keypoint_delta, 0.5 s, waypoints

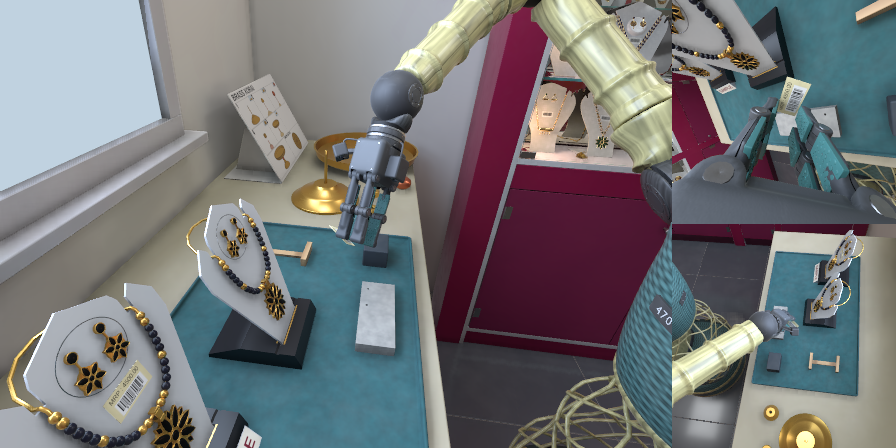R 49 311 516, -25 83 -50, 60 54 59, 25. Base. Camera 457, 2 50 87, 100 -4 0

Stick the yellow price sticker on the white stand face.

R484516421400425528391442487
